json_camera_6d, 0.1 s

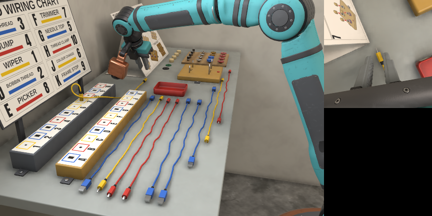R -75 -173 1315, 22 60 77, 89 19 -41, 20. Base. Camera 455, 0 -91 -41
{"arm": {"position": [-0.075, -0.173, 1.315], "rotation": [0.388, -0.775, 0.499, 0.894, 0.186, -0.407], "gripper": 0.020}, "base": [0.000, 0.000, 0.000]}

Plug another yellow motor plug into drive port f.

{"arm": {"position": [-0.078, -0.166, 1.298], "rotation": [0.241, -0.795, 0.556, 0.962, 0.118, -0.248], "gripper": 0.020}, "base": [0.000, 0.000, 0.000]}
